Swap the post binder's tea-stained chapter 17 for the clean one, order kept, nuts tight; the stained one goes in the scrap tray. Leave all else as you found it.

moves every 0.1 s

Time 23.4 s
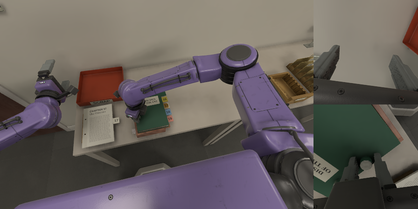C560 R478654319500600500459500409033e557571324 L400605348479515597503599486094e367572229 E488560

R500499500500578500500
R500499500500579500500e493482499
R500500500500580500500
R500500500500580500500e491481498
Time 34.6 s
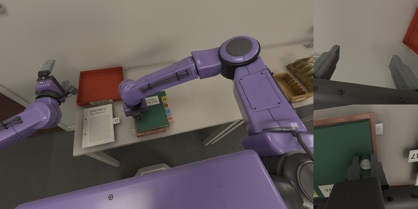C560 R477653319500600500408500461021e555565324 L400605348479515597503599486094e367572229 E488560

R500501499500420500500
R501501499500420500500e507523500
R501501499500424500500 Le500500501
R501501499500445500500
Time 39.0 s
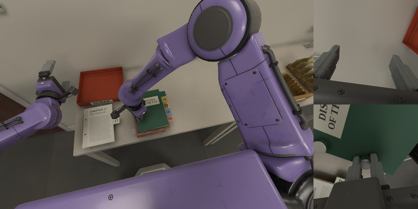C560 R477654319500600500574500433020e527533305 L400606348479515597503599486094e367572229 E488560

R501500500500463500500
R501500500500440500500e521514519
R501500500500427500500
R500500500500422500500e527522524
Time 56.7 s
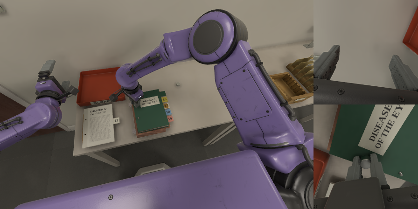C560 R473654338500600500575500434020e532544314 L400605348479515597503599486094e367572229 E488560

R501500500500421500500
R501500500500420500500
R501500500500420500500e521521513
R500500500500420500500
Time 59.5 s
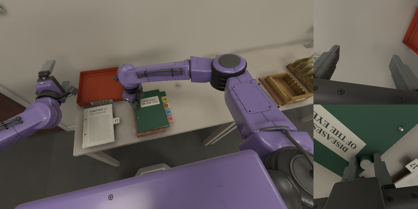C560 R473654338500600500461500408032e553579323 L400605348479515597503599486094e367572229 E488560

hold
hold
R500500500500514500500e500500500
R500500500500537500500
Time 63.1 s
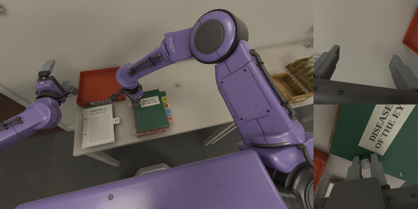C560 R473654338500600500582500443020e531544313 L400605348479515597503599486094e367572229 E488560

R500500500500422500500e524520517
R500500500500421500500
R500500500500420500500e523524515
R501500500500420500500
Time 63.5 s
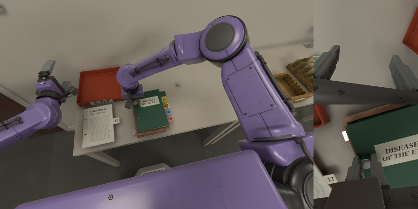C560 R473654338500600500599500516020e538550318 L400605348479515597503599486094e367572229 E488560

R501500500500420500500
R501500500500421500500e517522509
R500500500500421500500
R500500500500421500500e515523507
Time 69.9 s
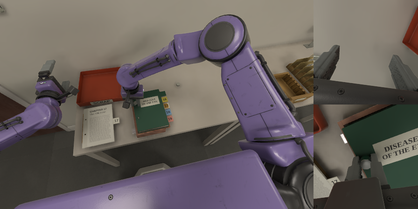C560 R473654338500600500600500505021e538549318 L400605348479515597503599485094e367572229 E488560

R500500500500420500500
R500500500500420500500e518523510
R500500500500421500500
R500500500500421500500e515523507
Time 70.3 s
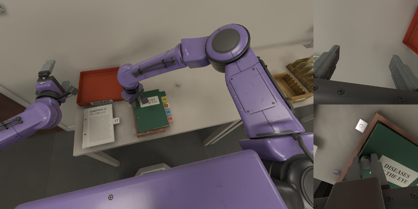C560 R473654338500600500550500586021e544556321 L400605348479515597503599486094e367572229 E488560

R500500500500421500500
R500500500500420500500e514523505
R500500500500420500500
R500500500500420500500e509524504
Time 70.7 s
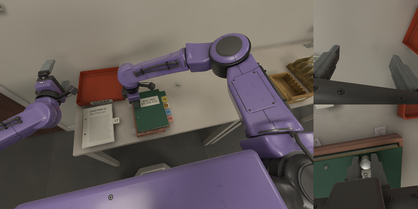C560 R473653338500600500465500594021e548563323 L400605348479515597503599485094e367572229 E488560

R500501500500420500500
R500501499500420500500e509520503
R501501499500420500500
R501501499500420500500e507521501
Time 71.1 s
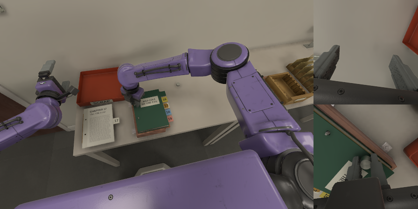C560 R473654338500600500405500532021e550570324 L400605348479515597503599485094e367572229 E488560

R501501499500420500500 Le500500500
R501501499500420500500
R501501499500420500500e505518499
R501501499500420500500
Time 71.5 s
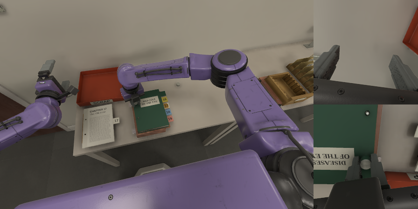C560 R473654338500600500415500447021e552575324 L400605348479515597503599486094e367572229 E488560

R501501499500425500500e504517499
R501501499500445500500
R501501499500469500500
hold
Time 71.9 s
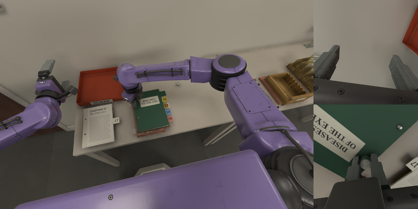C560 R473653338500600500459500409021e553579323 L400605348479515597503599485094e367572229 E488560

hold
hold
hold
R501501500500500500511
hold
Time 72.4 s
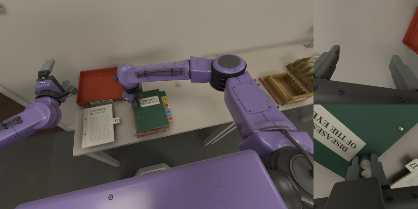C560 R473653338500600500461500408032e553579323 L400605348479515597503599486094e367572229 E488560

hold
hold
R500500500500514500500
R500500499500537500500e500495500
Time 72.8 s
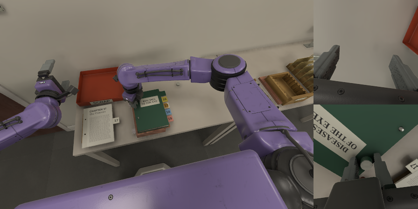C560 R473653338500600500459500409032e553579323 L400605348479515597503599486094e367572229 E488560

R500500499500560500500
R500500499500573500500e496486501
R500500500500578500500e495484501
R500499500500580500500
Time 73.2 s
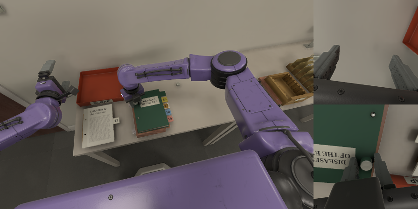C560 R473654338500600500409500458032e552575324 L400605348479515597503599485094e367572229 E488560

R500499500500580500500e496482500
R500499500500580500500
R500500500500580500500e495483499
R500500500500580500500
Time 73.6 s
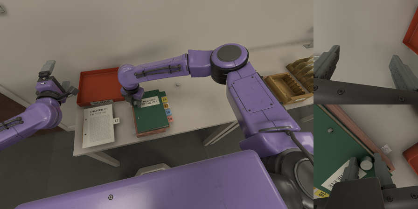C560 R473654338500600500410500544032e550570324 L400606348479515597503599486094e367572229 E488560

R500500500500580500500e494482498
R500499500500580500500
R500499500500580500500e490481497
R500499500500580500500
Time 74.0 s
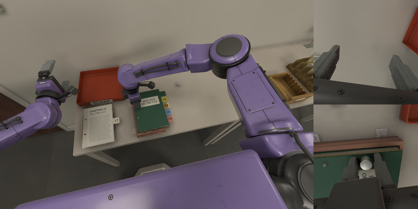C560 R473654338500600500477500597032e547563323 L400605348479515597503599485094e367572229 E488560

R500500500500580500500e489480495
R500500500499579500500
R500500500499579500500e488482494
R500499500500579500500
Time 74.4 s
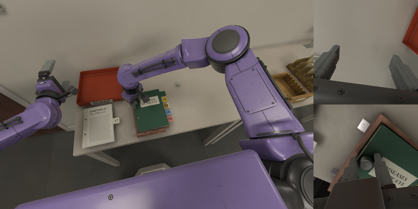C560 R473654338500600500561500579032e543556321 L400605348479515597503599485094e367572229 E488560

R500499500500580500500e484481492
R500499500500580500500
R500500500500580500500e483480489
R501500500500580500500
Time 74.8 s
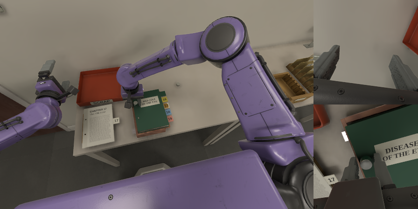C560 R473654338500600500599500514032e538550318 L400605348479515597503599486094e367572229 E488560

R501500500500580500500
R500499500500580500500e479481484
R500499500500566500500
R500499501500543500500
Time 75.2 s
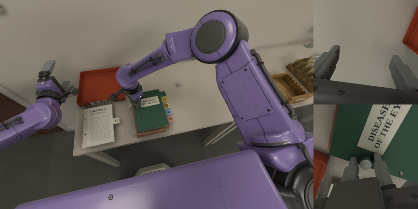C560 R473654338500600500566500425032e531544313 L400605348479515597503599485094e367572229 E488560

R500500501500520500468
hold
hold
hold
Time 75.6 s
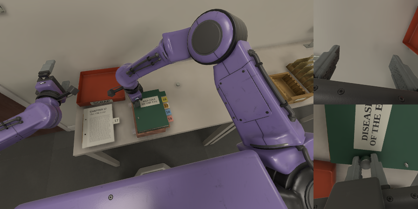C560 R473654338500600500552500415021e530543312 L400605348479515597503599486094e367572229 E488560

R500500499500486500500
R501500499500463500500e512508509
R501500499500440500500
R501501500500427500500
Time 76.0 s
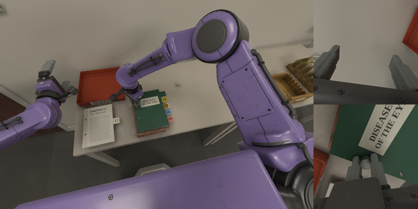C560 R473654338500600500575500434021e532545314 L400605348479515597503599485094e367572229 E488560

R501501500500422500500e523521516
R500501500500420500500
R500501500500420500500
R500501500500420500500e520524512
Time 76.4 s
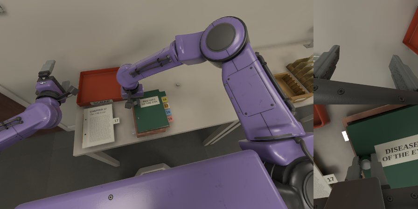C560 R473654338500600500599500516021e539551318 L400605348479515597503599486094e367572229 E488560

R500501500500420500500
R500501500500420500500
R501501500499420500500e515525508
R501501500500421500500
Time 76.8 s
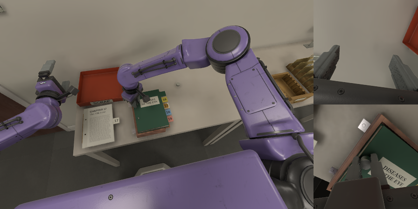C560 R473654338500600500540500592021e544558322 L400605348479515597503599486094e367572229 E488560

R501501500500421500500e514525506
R501501500500420500500
R500501500500420500500e510524504
R500501500500420500500 Le500500500
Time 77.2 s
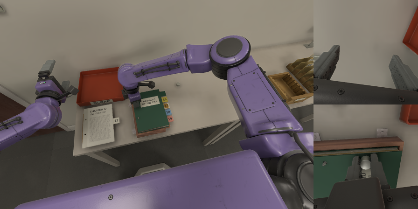C560 R473654338500600500455500589021e549565323 L400606348479515597503599486094e367572229 E488560

R500501500500420500500
R501501500500420500500
R501501500500420500500e505518501
R501501500500420500500
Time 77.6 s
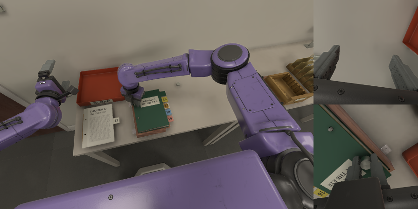C560 R473653338500600500402500521021e551570324 L400605348479515597503599485094e367571229 E488560

R501501500500420500500e505519500
R501501500500420500500
R501501500500420500500e504518499
R501501500500420500500
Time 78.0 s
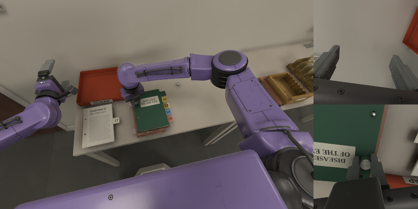C560 R473653338500600500422500438021e553576324 L400605348479515597503599486094e367572229 E488560

R501501500500434500500e505517498
R501501500500457500500
hold
hold
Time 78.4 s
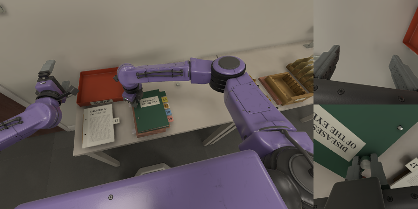C560 R473654338500600500460500408021e553580323 L400605348479515597503599486094e367572229 E488560

hold
hold
R501502500500500500511
hold
hold
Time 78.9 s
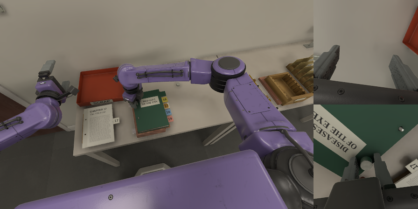C560 R473654338500600500461500408032e554581323 L400605348479515597503599485094e367572229 E488560

hold
R500499500500505500500
R500499500500525500500
R500499500500549500500e499490501
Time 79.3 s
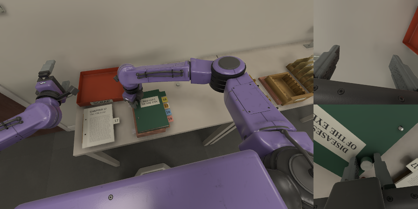C560 R473654338500600500458500409032e553580323 L400605348479515597503599486094e367572229 E488560

R500500500500568500500
R500500500500577500500e497485501
R500500500500579500500
R500499500500580500500e494484501
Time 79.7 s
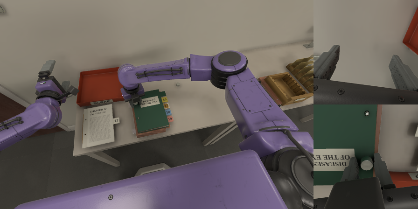C560 R473654338500600500405500469032e552576324 L400606348479515597503599486094e367572229 E488560

R500500499500580500500
R500499499500580500500e494483500
R500499500500580500500
R500499500500579500500e491483499
